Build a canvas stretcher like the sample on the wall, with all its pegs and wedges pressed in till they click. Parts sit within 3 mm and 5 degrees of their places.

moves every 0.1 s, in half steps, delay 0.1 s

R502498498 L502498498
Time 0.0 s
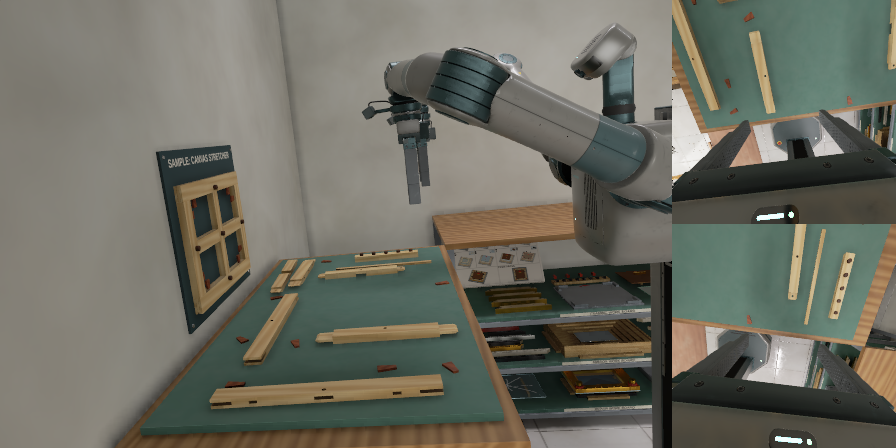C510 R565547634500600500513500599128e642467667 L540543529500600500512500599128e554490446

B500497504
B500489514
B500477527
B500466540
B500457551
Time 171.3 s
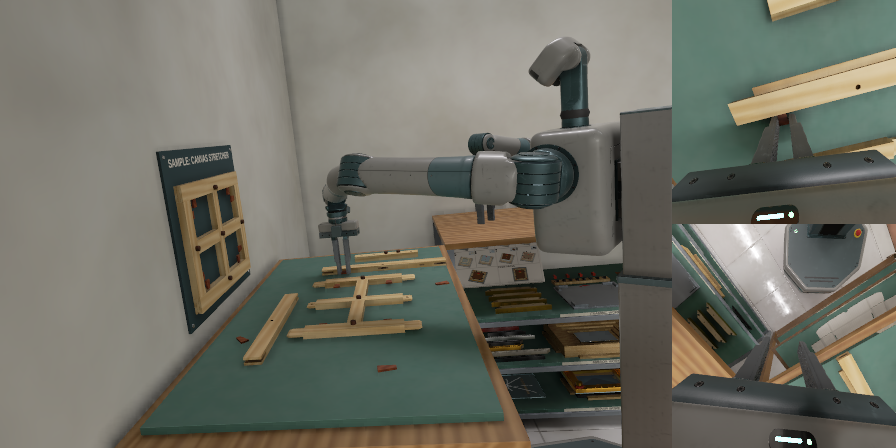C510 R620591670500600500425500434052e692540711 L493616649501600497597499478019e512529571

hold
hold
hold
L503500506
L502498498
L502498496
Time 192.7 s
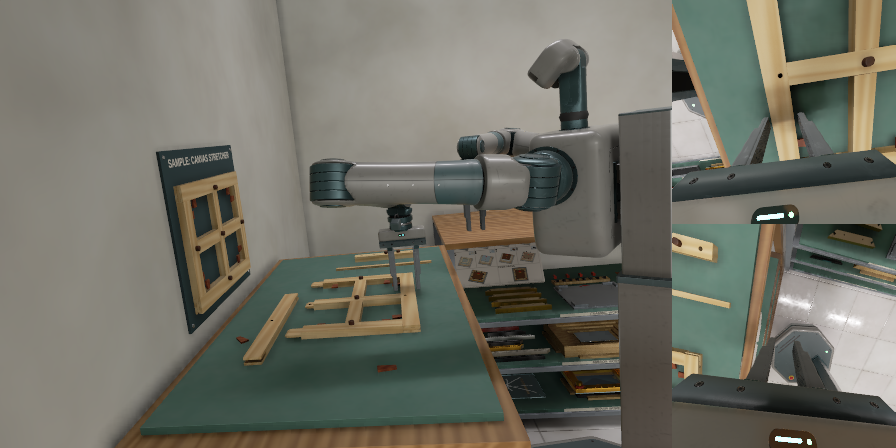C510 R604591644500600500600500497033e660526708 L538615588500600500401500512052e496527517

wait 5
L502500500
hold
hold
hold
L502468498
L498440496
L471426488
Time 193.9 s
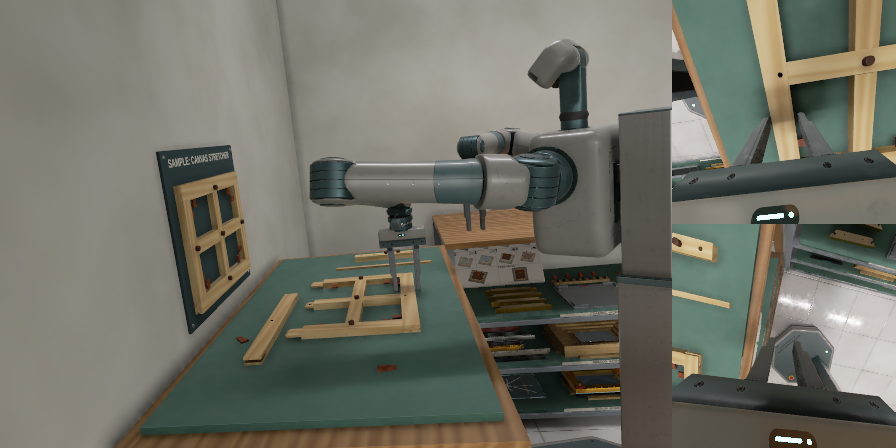C510 R604591644500600500600500497033e660526708 L538615588500600499401500512052e496526517

L438432479
L401446466500498500500e507484415
L372458459e510490409
L357472452
L353480450
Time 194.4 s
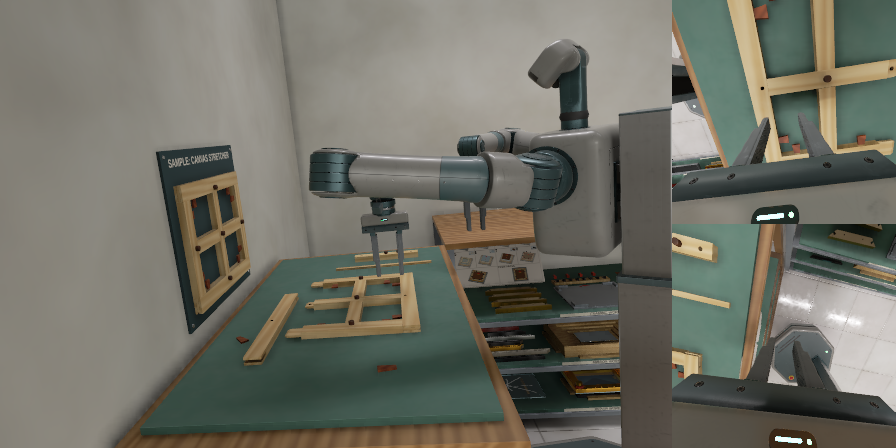C510 R605591644500600500600500497033e660526708 L524602584500600500401500512052e498521504

L353488450
L353492450
L351498450e507512461
L351500450e504512476
L351504450e501508490
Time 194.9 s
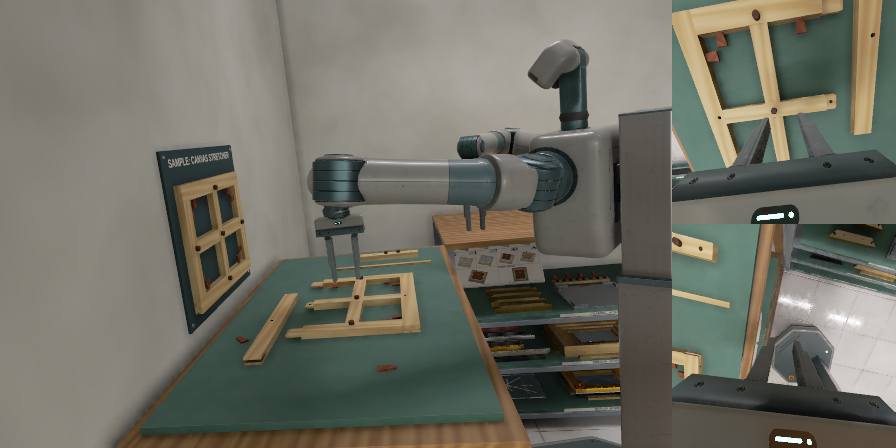C510 R604591644500600500600500497033e660526708 L493600574501600500401501511052e500524489

L351508450
L351518450
L355528452
L376532458
L403532468
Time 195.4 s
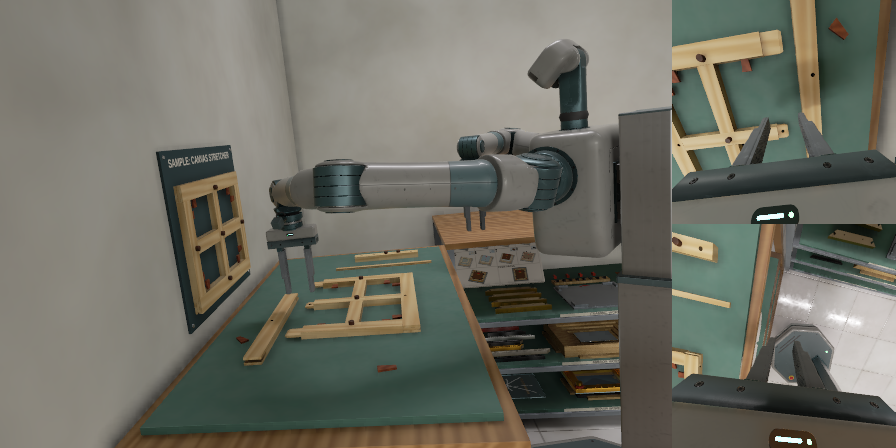C510 R604591644500600500600500497033e660526708 L461602564502600500401502511052e500527488

L442528481
L473524492
L492516499
L500510500
hold
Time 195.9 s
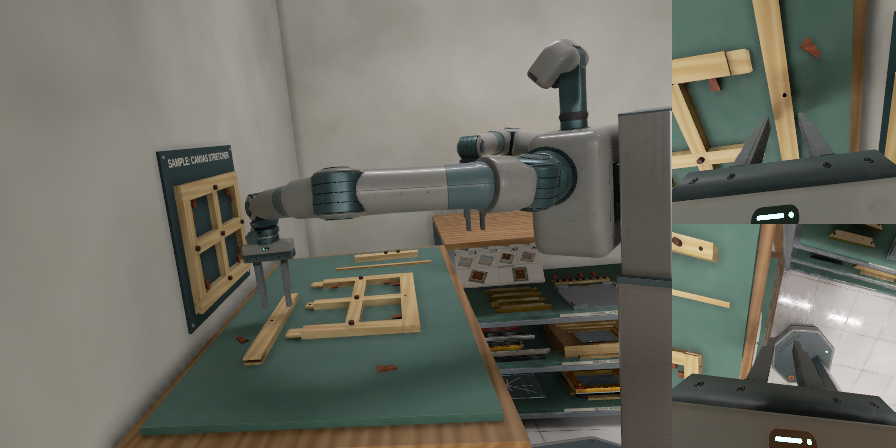C510 R604591644500600501600500497033e660526708 L448608559501600500401501511052e499530491

hold
hold
L504498502
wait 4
L504496502
hold
hold
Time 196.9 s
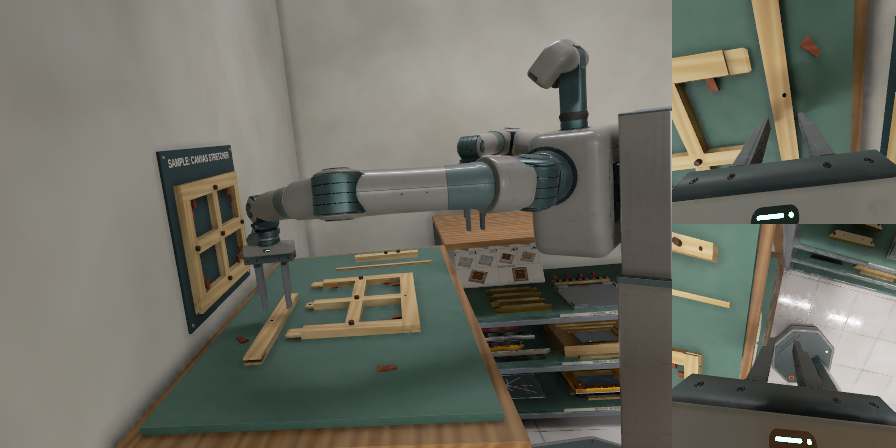C510 R604591644500600500600500497033e660526708 L448609560500600500401500511052e499531491

L502512500
L502528498
L502534498
L502528498
hold
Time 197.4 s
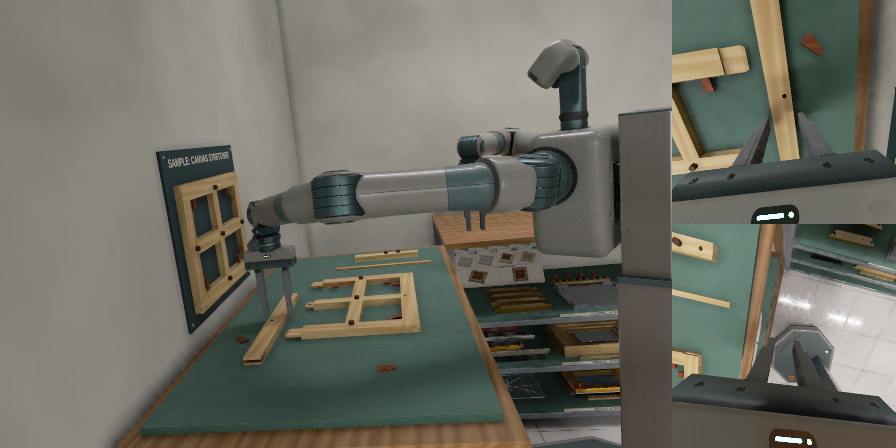C510 R604591644500600500600500497033e660526708 L448614560500600500401500511052e498532492

L504504500
hold
hold
hold
L502498500500500500460
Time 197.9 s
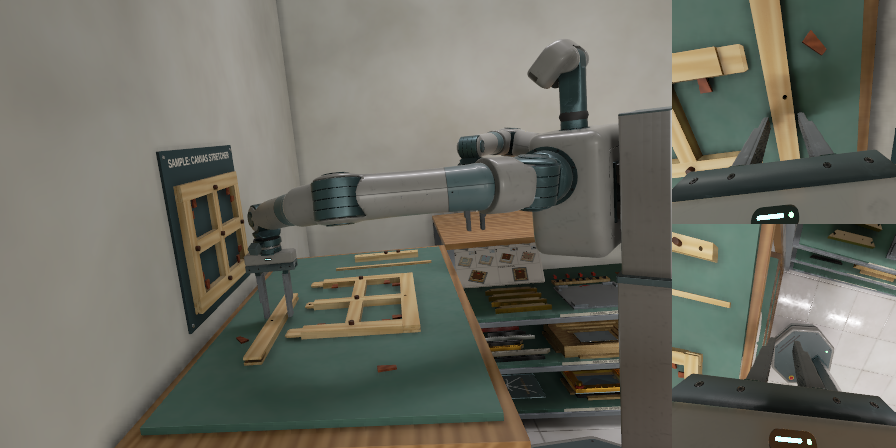C510 R604591644500600500600500497033e660526708 L448615559500600500401500511052e498533492

L502498500500500500460
L502498500500500500461
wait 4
L502468500e502482502
L506440505500498502500
L525422530500486502500
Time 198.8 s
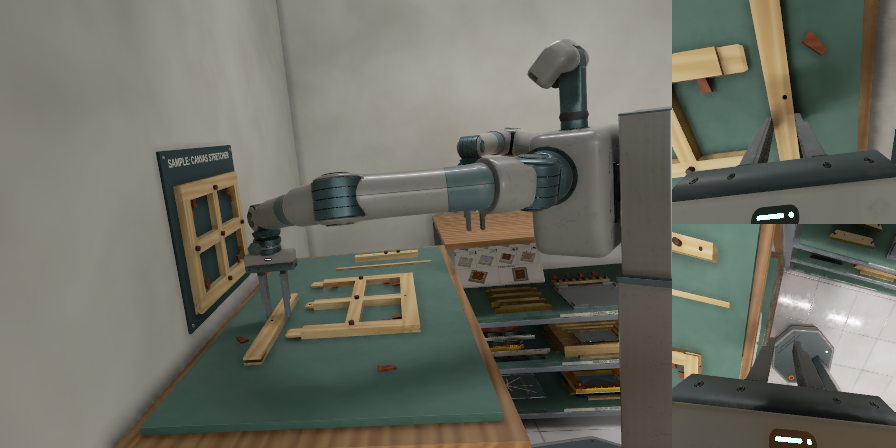C510 R604591644500600500600500497033e660526708 L448613559500600500401500511039e499531491

L547428562500472500500
L571444598500456500500
L587458623498444500500
L598472634498438500500e490472595
L602482640500434500500e493474603
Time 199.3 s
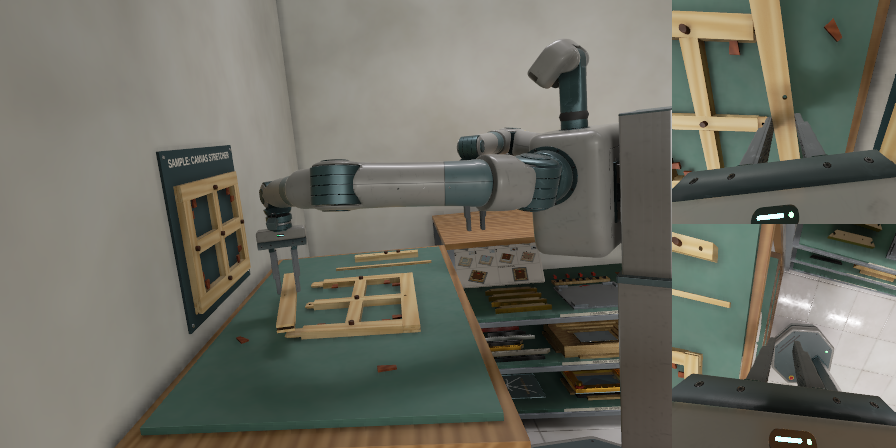C510 R604591644500600501600500497033e660526708 L460601576500600500401500485039e497525502

L602488640502434500500e497476607
L602490640502434500500e500482618
L602492640500434500500e507482624
L602496640500434500500e511488634
L602500642500434500500e520488635
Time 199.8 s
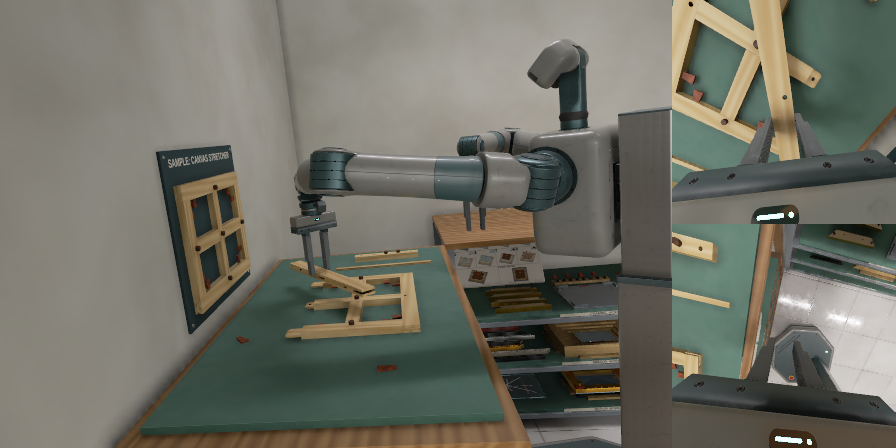C510 R604591644500600501600500497033e660526708 L478599602500600500417499445039e497521520

L602502640502434500500
L602502640502434500500
L602504640502434500500
L602512640500434500500
L598522636500436500500
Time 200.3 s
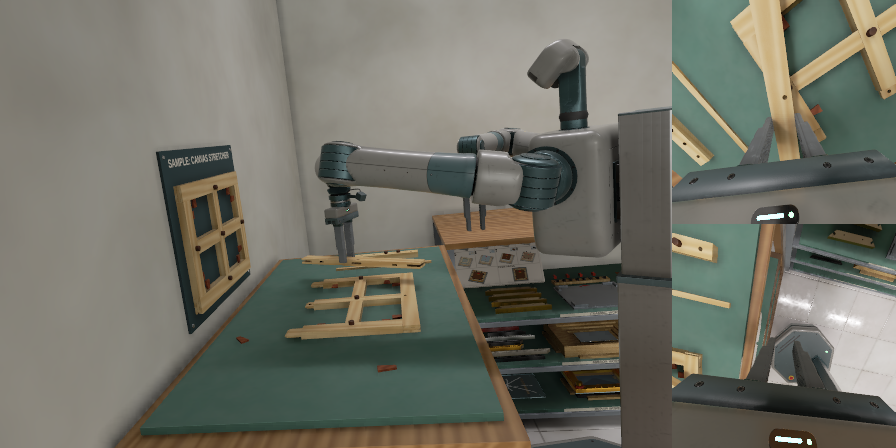C510 R605591645500600500600500497033e660526708 L499600632500600500452500412039e503519548

L586530615500444500500
L568532591502456500500
L541528553502474500500
L520524524502488500500
L504516506
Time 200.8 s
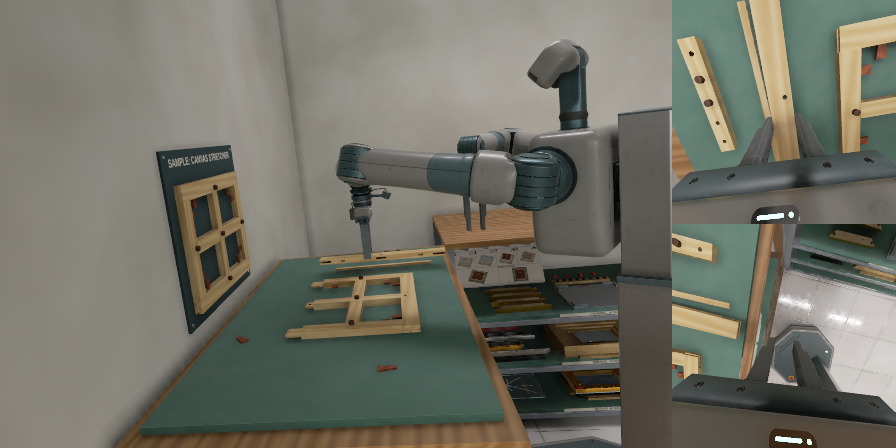C510 R605591645500600500600500497033e660526708 L515606655500600499487499401039e513522571

L500508498e505502510
Le502502504
hold
L502498498
hold
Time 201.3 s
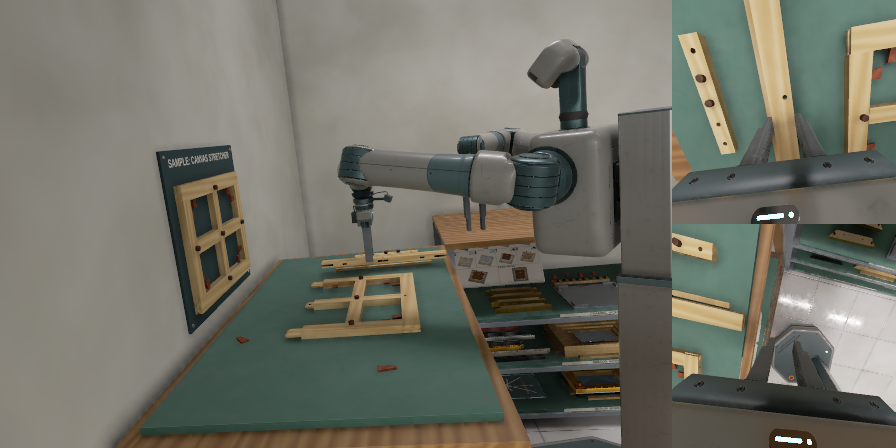C510 R605591645500600500600500497033e660526708 L516609656500600500489500401039e513523572

hold
hold
L502498496
L499498494
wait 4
L496516494
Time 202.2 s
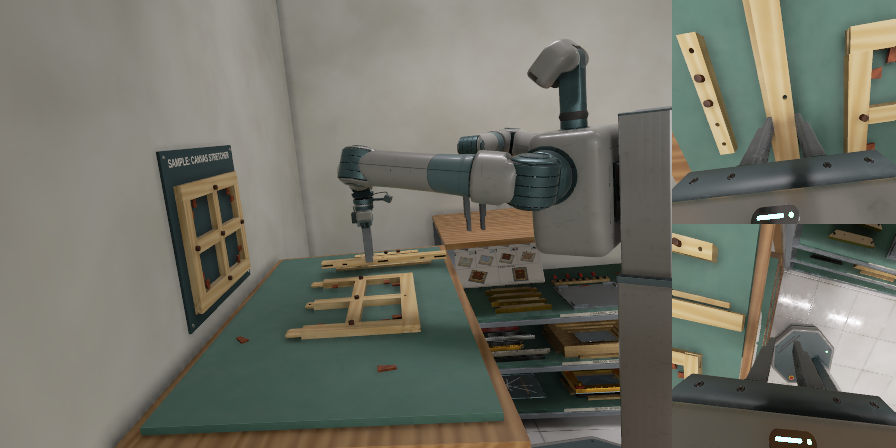C510 R605591645500600500600500497033e660526708 L516609656500600500489500401039e513523572

L494532495
L494538495
L498528498
L500514502
L503504506
